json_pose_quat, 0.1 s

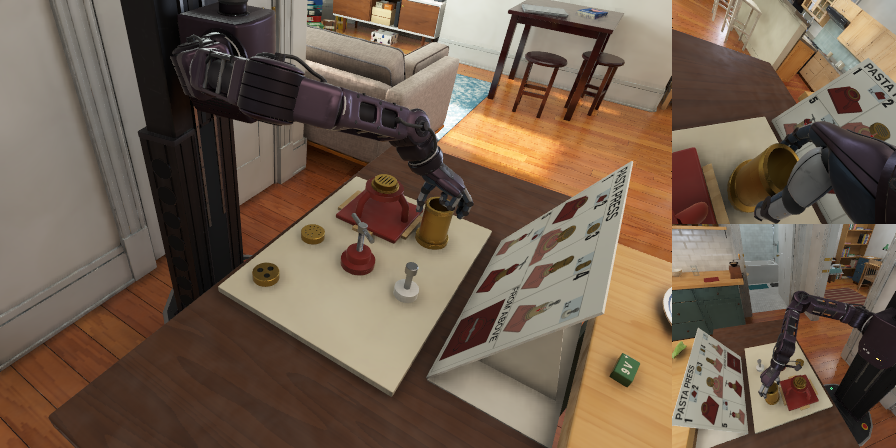R 589 -125 935, 0 0 -100, 96 28 0, 69, tips 13 -1 104, 21 81 105, 6 81 105, -9 35 48, -18 34 44. Base. Camera 621 -891 1449, -25 75 -61, 93 36 7
{"arm": {"position": [0.589, -0.125, 0.935], "rotation": [0.001, -0.600, -0.800, 0.000], "gripper": 0.069, "thumb": [0.013, -0.001, 0.104], "index": [0.021, 0.081, 0.105], "middle": [0.006, 0.081, 0.105], "ring": [-0.009, 0.035, 0.048], "little": [-0.018, 0.034, 0.044]}, "base": [0.000, 0.000, 0.000]}

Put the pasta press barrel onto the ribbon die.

{"arm": {"gripper": 0.071, "thumb": [0.012, -0.002, 0.105], "index": [0.020, 0.081, 0.105], "ring": [-0.009, 0.034, 0.051], "little": [-0.017, 0.032, 0.047]}}
